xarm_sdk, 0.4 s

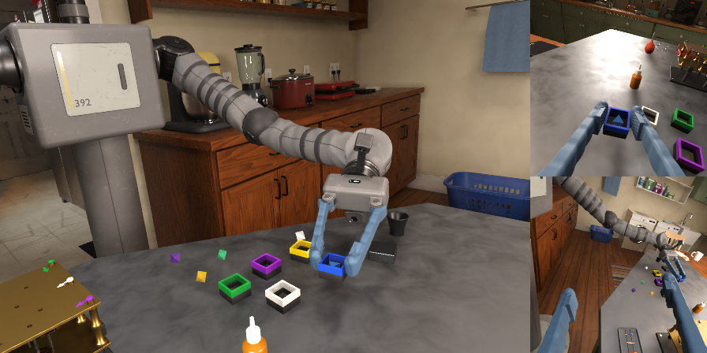R 358 -302 218, 14 95 -29, 90 0 44, 124. L 765 40 57, 33 -87 -36, -94 -35 0, 32. Camera 1026 -309 318, -71 63 -30, 68 73 -7
right.set_servo_cartesian([358.1, -302.2, 217.6, 123.2, -58.4, 142.2])
right.set_gripper_position(850)
left.set_servo_cartesian([765.4, 39.6, 57.0, 179.9, -69.0, -69.2])
left.set_gripper_position(222)

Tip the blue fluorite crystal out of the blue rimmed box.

left.set_servo_cartesian([760.2, 47.2, 58.7, 159.3, -66.7, -47.1])
left.set_gripper_position(162)
